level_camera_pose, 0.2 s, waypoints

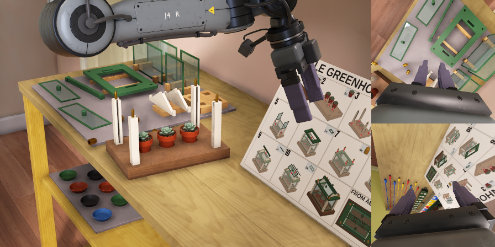R 228 427 1012, 35 92 -15, 39 0 92, 94. L -165 493 1634, -24 96 12, 49 1 87, 28. Base. Camera 688, 0 42 91, 100 0 0
R557607503535592485539500592094 L459623658476596512549501587028 B500500500

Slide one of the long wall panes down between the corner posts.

R557607503535593485538501592094 L459625673480597515562501579028
